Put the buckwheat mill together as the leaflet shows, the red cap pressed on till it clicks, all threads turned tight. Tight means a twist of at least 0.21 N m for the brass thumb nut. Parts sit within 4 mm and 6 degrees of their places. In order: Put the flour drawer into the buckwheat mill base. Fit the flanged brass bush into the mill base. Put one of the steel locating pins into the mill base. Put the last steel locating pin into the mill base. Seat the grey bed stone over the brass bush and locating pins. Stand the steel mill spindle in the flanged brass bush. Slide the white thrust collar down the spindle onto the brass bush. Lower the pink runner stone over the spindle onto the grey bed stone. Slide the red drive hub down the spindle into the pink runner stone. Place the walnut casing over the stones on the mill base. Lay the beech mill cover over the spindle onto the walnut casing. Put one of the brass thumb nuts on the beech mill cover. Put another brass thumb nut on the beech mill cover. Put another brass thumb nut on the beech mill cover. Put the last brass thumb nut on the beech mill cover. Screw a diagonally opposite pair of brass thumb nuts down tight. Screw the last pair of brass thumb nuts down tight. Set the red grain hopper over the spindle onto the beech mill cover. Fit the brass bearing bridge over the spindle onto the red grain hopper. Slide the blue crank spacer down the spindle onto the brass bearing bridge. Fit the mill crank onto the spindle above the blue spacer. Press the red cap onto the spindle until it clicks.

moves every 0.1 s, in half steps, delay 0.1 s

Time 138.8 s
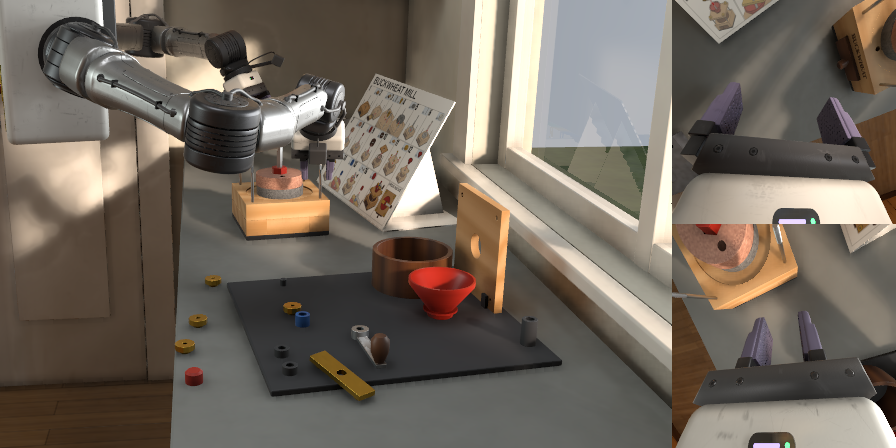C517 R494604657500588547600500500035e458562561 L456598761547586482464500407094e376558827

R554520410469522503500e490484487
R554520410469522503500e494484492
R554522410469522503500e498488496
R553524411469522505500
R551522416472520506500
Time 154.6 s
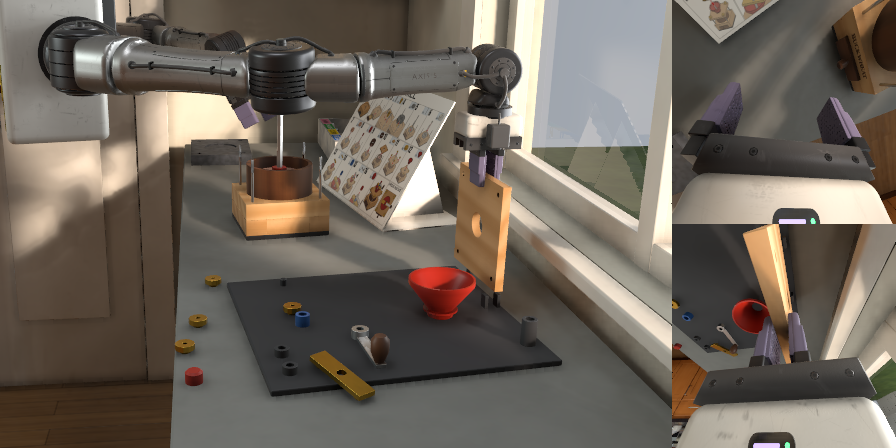C517 R559586602498600500597502526014e479545591 L456598761547586482464500407094e376557827

R461446555495524524500
R458462558496526526500
R455474561497528528500
R454480560500528529500
R454482560500526529500e503492516
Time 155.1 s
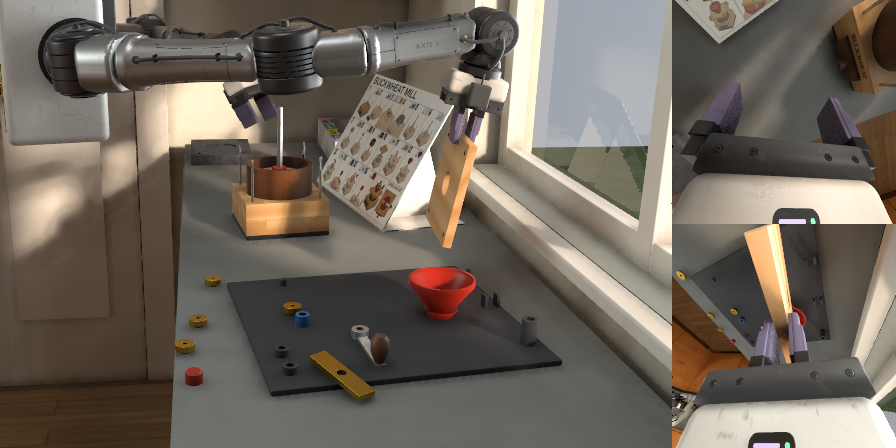C517 R548575616476597500597524502014e481541597 L456598761547587482464500407094e376558827

R453482558501526528500e502480510
R453482558503528527500e500472504
R453482556504528529500e497476503
R452480554506528528500e499480498
R450480555508526527500e495488489
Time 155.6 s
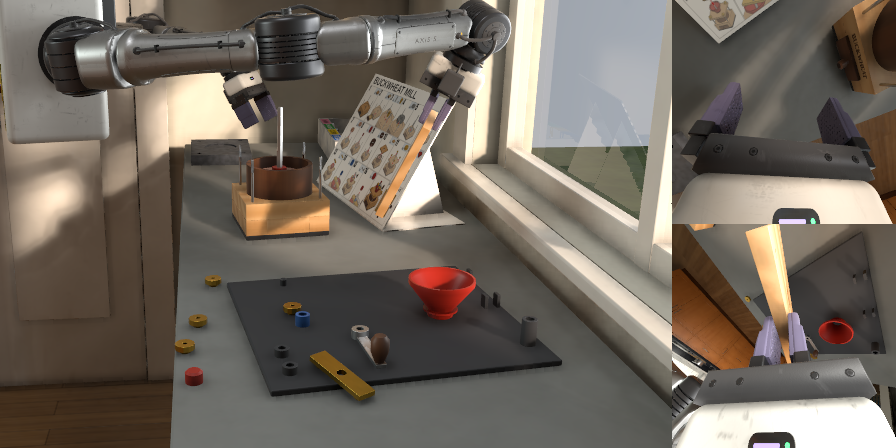C517 R536571631453588511586548481014e481536598 L456598761547587482464500407094e376558827

R450480555508526527500e493498484
R449482553510528528500e492506477
R448480551512528527500
R448480551511528526500
R448480549513528525500
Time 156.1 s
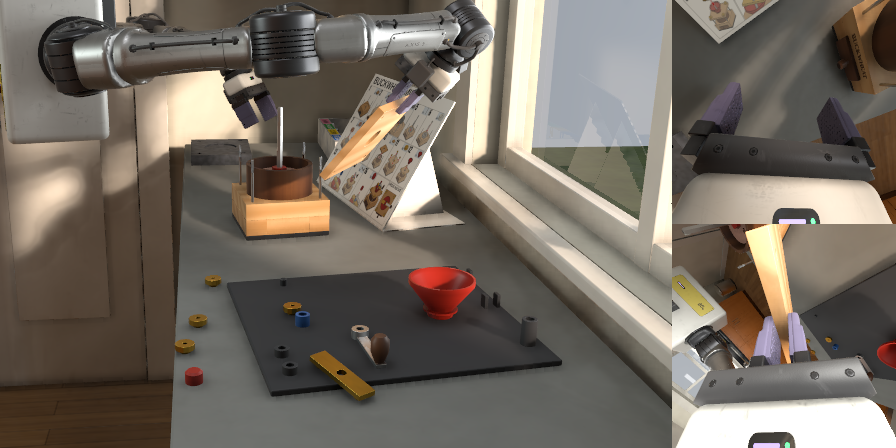C517 R522566646440573531566568467014e478536591 L456598761547587482464500407094e376557827

R449478549516528526500
R449478547518526525500
R446478546518526525500
R445480544519528522500
R445478544520528522500
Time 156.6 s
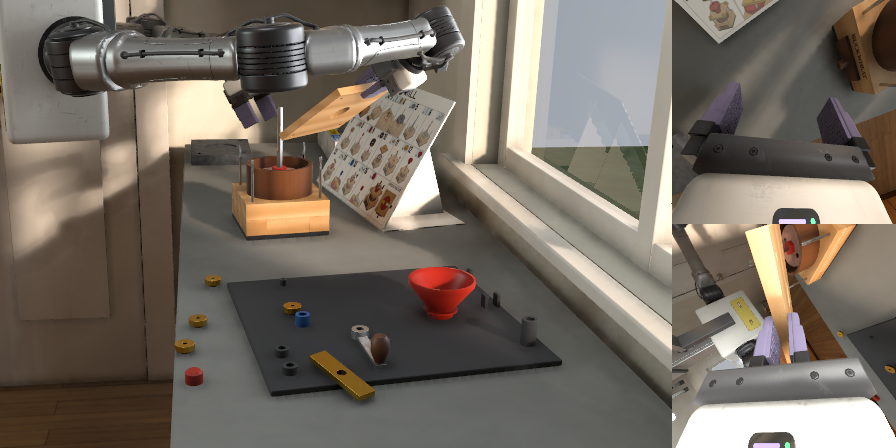C517 R509560658437554555541584464014e473541580 L456598761547587482464500407094e376557827

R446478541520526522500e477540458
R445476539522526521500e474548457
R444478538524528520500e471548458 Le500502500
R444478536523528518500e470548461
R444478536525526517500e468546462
